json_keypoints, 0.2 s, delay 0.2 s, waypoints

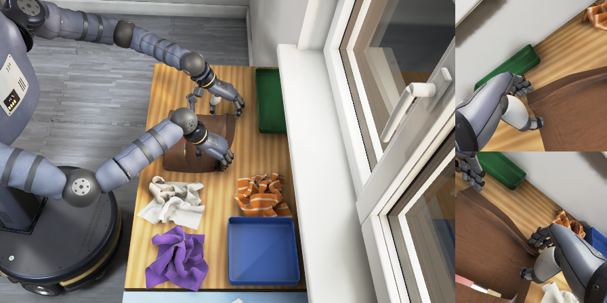R 654 47 793, -14 5 -99, 98 15 -13, 56, tips 15 12 124, 21 82 125, 4 83 125, -13 82 122, -28 85 109. L 670 241 783, 3 -8 -100, -99 -16 -2, 62, tips 15 -9 125, 21 -85 125, 4 -85 125, -12 -86 122, -28 -88 109. Base. Camera 755 -698 1846, -4 59 -80, 99 14 5
{"right": {"points": [671.4, 40.8, 911.2, 617.3, 41.6, 797.6, 691.7, 53.1, 787.6], "thumb": [14.8, 11.6, 123.8], "index": [21.4, 82.4, 125.1], "middle": [3.9, 82.9, 125.0], "ring": [-12.6, 82.4, 121.6], "little": [-27.7, 84.6, 109.0]}, "left": {"points": [666.2, 250.8, 902.7, 629.8, 234.6, 782.4, 710.6, 247.4, 784.0], "thumb": [15.1, -8.6, 124.6], "index": [21.4, -85.3, 125.3], "middle": [3.9, -85.3, 125.1], "ring": [-12.4, -85.8, 121.6], "little": [-27.8, -87.7, 109.4]}, "base": [0.0, 0.0, 0.000]}

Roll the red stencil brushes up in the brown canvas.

{"right": {"points": [671.6, 41.0, 898.9, 619.9, 42.2, 784.1, 694.6, 53.7, 775.8], "thumb": [14.9, 11.4, 123.8], "index": [21.0, 82.0, 125.1], "middle": [3.7, 82.6, 124.9], "ring": [-12.6, 82.6, 121.6], "little": [-27.6, 84.8, 108.7]}, "left": {"points": [664.1, 250.8, 902.3, 628.9, 234.5, 781.6, 709.8, 247.2, 784.1], "thumb": [15.1, -8.1, 124.5], "index": [21.4, -85.5, 125.3], "middle": [3.9, -85.6, 125.2], "ring": [-12.3, -85.8, 121.6], "little": [-27.6, -87.7, 109.4]}}
